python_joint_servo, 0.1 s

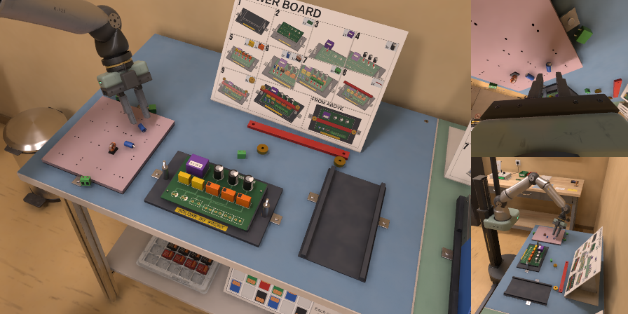R joints -12 49 -26 82 -10 64 116, 591 -144 42, -24 -44 -86, 88 -48 0, 26. Torso joints 503. Base. Camera -4 -616 760, 61 22 -76, 40 -91 6
arm.servo_j([-0.209, 0.850, -0.453, 1.433, -0.170, 1.116, 2.031])
arm.gripper.move(0.026)
torso.move(0.503)
base.move(0.000, 0.000, 0.000)

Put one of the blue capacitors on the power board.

arm.servo_j([-0.206, 0.871, -0.450, 1.436, -0.166, 1.095, 2.041])
